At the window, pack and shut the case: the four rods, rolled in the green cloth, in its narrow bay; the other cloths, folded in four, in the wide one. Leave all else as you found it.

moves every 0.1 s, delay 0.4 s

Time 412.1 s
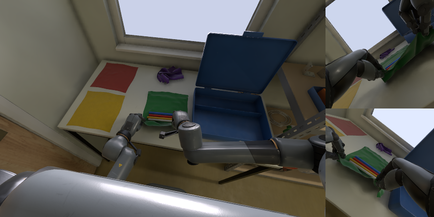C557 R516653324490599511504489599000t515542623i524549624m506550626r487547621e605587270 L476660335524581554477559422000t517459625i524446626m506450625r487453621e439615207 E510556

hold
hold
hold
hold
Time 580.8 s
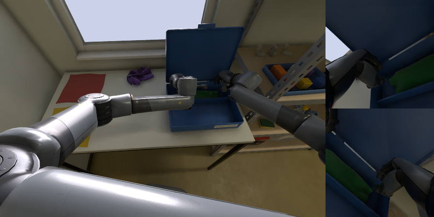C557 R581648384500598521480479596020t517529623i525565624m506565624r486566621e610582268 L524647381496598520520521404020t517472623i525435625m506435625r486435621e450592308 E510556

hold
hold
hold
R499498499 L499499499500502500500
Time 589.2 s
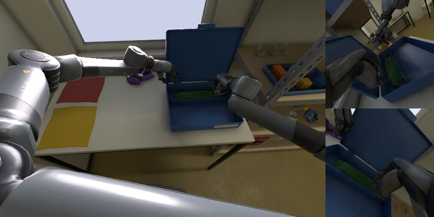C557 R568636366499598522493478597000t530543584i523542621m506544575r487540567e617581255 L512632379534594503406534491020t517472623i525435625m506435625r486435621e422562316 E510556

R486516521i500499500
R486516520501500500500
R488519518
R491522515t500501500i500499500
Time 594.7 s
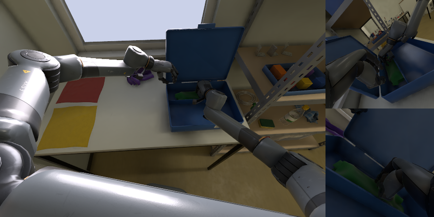C557 R554661382497593537495463593000t524544581i523547624m506544575r487540567e593604263 L512632379534594503406534491020t517472623i525435625m506435625r486435621e422562316 E510556

R500501500
R499503500
R499503500
R500503499
R501504499
R500504500
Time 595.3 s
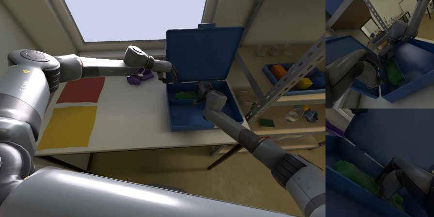C557 R554660382497593537495463593000t524544581i523547624m506544575r487540567e592605262 L512632379534594503406534491020t517472623i525435625m506435625r486435621e422562316 E510556

R500503500
R500503500
R500504500500499499500
R500503500
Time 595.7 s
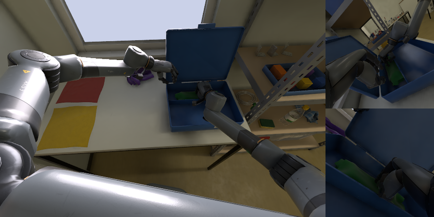C557 R554662382497593537495463593000t524544581i523547624m506544575r487540567e592605262 L512632379534594503406534491020t517472623i525435625m506435625r486435621e422562316 E510556

R500503500
R500503500
R500500500
hold
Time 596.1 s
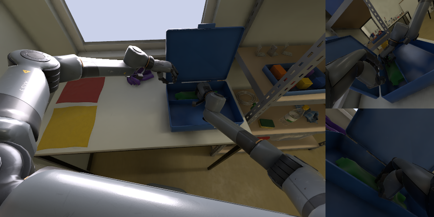C557 R554664382497593537494463593000t524544581i523547624m506544575r487540567e591606262 L512632379534594503406534491020t517472623i525435625m506435625r486435621e422562316 E510556

R500500500
hold
hold
hold
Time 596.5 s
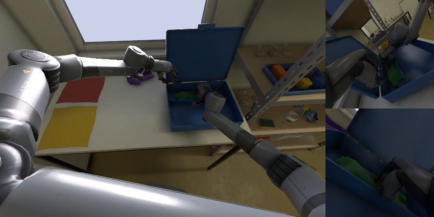C557 R554664383498593537494463593000t524544581i523547624m506544575r487540567e590606263 L512632379534594503406534491020t517472623i525435625m506435625r486435621e422562316 E510556

hold
hold
hold
hold
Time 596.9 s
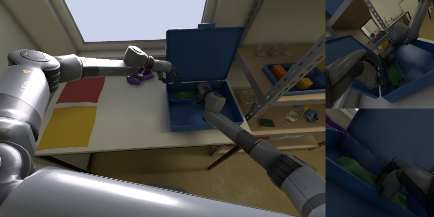C557 R554664382498593537494463593000t524544581i523547624m506544575r487540567e590606262 L512632379534594503406534491020t517472623i525435625m506435625r486435621e422562316 E510556

R500500501
R500500502501500500500
R500501503
R500501503
R500500503501500500500
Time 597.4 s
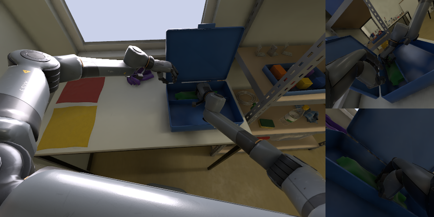C557 R554664382498593537494463593000t524544581i523547624m506544575r487540567e590606262 L512632379534594503406534491020t517472623i525435625m506435625r486435621e422562316 E510556

R500501503
R500501503
R500501503501500500500
R500501503
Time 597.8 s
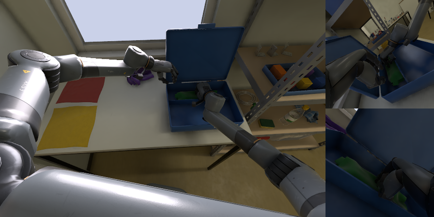C557 R554664384498592538494462592000t524544581i523547624m506544575r487540567e589606263 L512632379534594503406534491020t517472623i525435625m506435625r486435621e422562316 E510556

R500501503501500500500
R500501504
R500500504
R499500503501500500500
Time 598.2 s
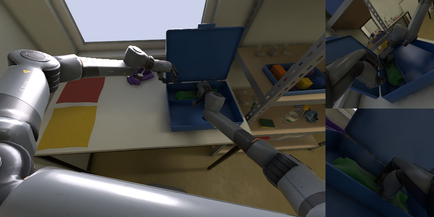C557 R554664385497592539494460592000t524544581i523547624m506544575r487540567e588607263 L512632379534594503406534491020t517472623i525435625m506435625r486435621e422562316 E510556

R499500503
R500500503i500499499
R500500503501500500500
R500500502
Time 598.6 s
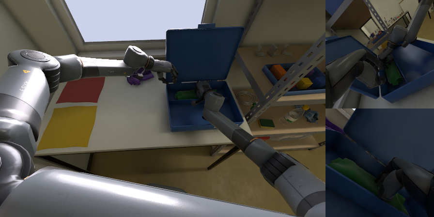C557 R554664386497591540494460591000t524544581i523547624m506544575r487540567e586607264 L512632379534594503406534491020t517472623i525435625m506435625r486435621e422562316 E510556

R500500501i500498500
R500501501
hold
Ri500500499
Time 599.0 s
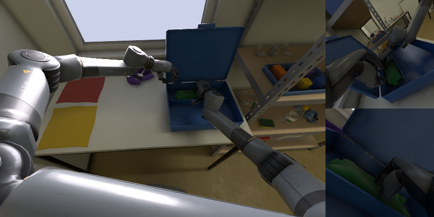C557 R554664388497591542494458591000t524544581i523546623m506544575r487540567e585608265 L512632379534594503406534491020t517472623i525435625m506435625r486435621e422562316 E510556

Ri500501500
hold
hold
Ri500499500
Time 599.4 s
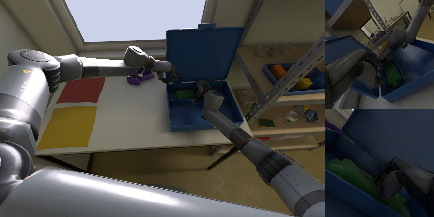C557 R554664388497591542494458591000t524544581i523545623m506544575r487540567e584608265 L512632379534594503406534491020t517472623i525435625m506435625r486435621e422562316 E510556

Ri500498499
Ri500497498
Ri500496498
Ri500495498
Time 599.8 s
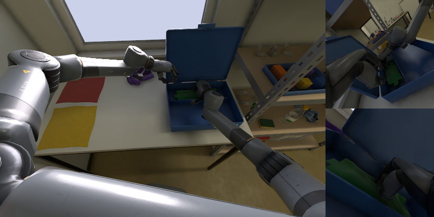C557 R554664388497591542494458591000t524544581i523546623m506544575r487540567e584608265 L512632379534594503406534491020t517472623i525435625m506435625r486435621e422562316 E510556

R500500500i500494498
R500498500
R501495500i500495498
R501489500499501500500i500497499
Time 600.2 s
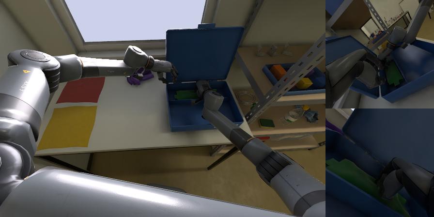C557 R554664388497591542494458591000t524544581i523543622m506544575r487540567e584608265 L512632379534594503406534491020t517472623i525435625m506435625r486435621e422562316 E510556

R500483499497501500500i500502501
R504481497495499500500i500503501
R510481495493498500500
R515484495492498499500i500501501
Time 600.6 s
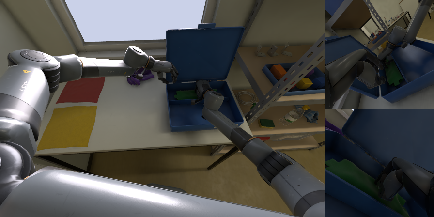C557 R554663388497591542494458591000t524543581i523542622m506544575r487540567e585607265 L512632379534594503406534491020t517472623i525435625m506435625r486435621e422562315 E510556

R519488495491497499500
R521490494491497499500
R521490494491497499500
R520490495492497499500
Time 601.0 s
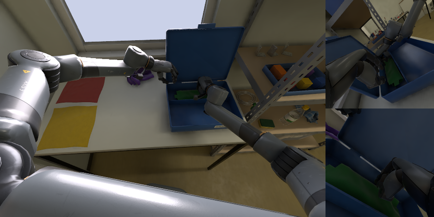C557 R556656387497593536493464593000t524543581i523546623m506544575r487540567e594600267 L512632379534594503406534491020t517472623i525435625m506435625r486435621e423562316 E510556

R520488495492498500500i500499500
R520487494492498500500e516469504
R519486494492498499500i500500501
R517487495493498499500
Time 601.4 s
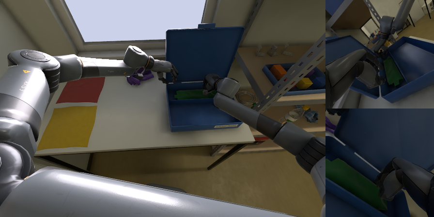C557 R564652383497597523489477597000t524544581i523547623m506544575r487540567e604589269 L512632379534594503406534491020t517472623i525435625m506435625r486435621e422562315 E510556

R514488496494498499500
R512490497495499499500
R508493497496499499500
R505495498
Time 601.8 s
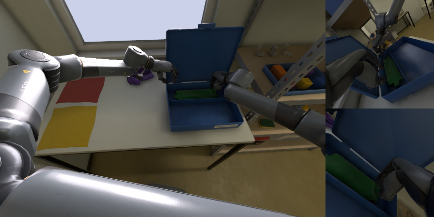C557 R573647381498599512486488598000t524544581i524548624m506544575r487540567e611577271 L512632379534594503406534491020t517472623i525435625m506435625r486435621e422562315 E510556

R502497500499500500500
hold
hold
hold
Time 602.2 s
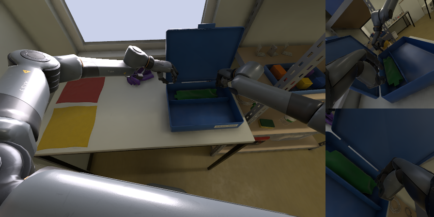C557 R578643379499600504483495599000t524544581i524548624m506544575r487540567e613570271 L512632379534594503406534491020t517472623i525435625m506435625r486435621e422562316 E510556

Rt500501502i500503501
Rt498498519i502518505m500501513r500499505
Rt496479538i504539504m500513533r500503528
Rt494455540i505548500m500543546r498532551
Rt495447523i504543495m500554535r496560548
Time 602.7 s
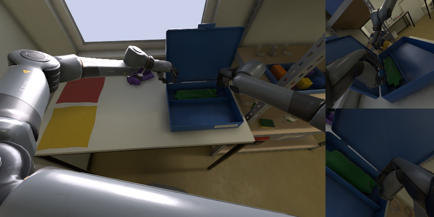C557 R579642379499600504483496599000t524544581i524548624m506544575r487540567e613569271 L512632379534594503406534491020t517472623i525435625m506435625r486435621e422562315 E510556

Rt497463506i503525495m500546516r495558526
Rt499482498i501512497m500527503
Rt500492498m500513500r498517498
Rt500496499m500507500
